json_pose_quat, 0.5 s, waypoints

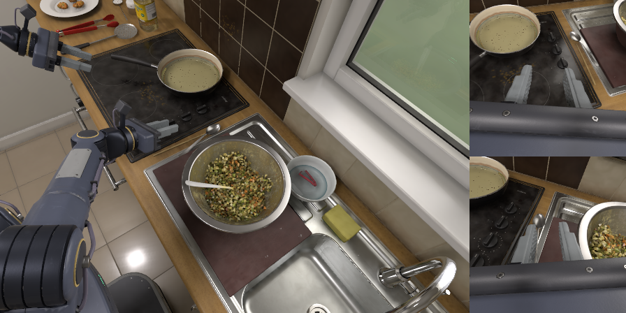R 522 268 189, 90 17 -40, 28 -93 23, 28. L 417 549 257, 80 -29 -53, -35 -94 0, 40. Camera 356 -211 798, 36 41 -84, 81 -58 7
{"right": {"position": [0.522, 0.268, 0.189], "rotation": [0.019, 0.817, 0.183, 0.547], "gripper": 0.028}, "left": {"position": [0.417, 0.549, 0.257], "rotation": [0.086, 0.860, -0.154, 0.478], "gripper": 0.040}}

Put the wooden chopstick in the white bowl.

{"right": {"position": [0.465, 0.331, 0.052], "rotation": [0.017, 0.888, -0.028, 0.459]}}
